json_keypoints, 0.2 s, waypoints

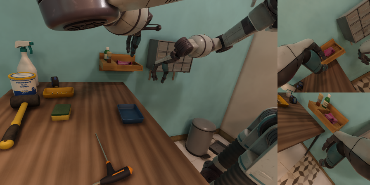R 508 -199 117, 1 1 -100, 98 -21 1, 41, tips 22 28 153, 30 89 155, 6 89 154. L 644 -51 276, 25 -23 -94, -71 61 -34, 21, tips 22 -37 153, 30 -79 155, 6 -79 154. Base. Camera 143 666 356, 47 -81 -35, -84 -54 11
{"right": {"points": [506.0, -199.4, 236.8, 477.8, -192.4, 116.5, 537.3, -205.0, 117.2], "thumb": [21.5, 27.5, 153.3], "index": [29.9, 88.8, 154.7], "middle": [5.6, 88.6, 154.3]}, "left": {"points": [613.1, -23.3, 388.2, 629.0, -38.5, 268.4, 658.4, -63.9, 282.6], "thumb": [21.6, -37.2, 152.8], "index": [29.6, -78.8, 154.7], "middle": [5.9, -79.1, 154.2]}, "base": [0.0, 0.0, 0.000]}

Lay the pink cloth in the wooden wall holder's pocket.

{"done": true}
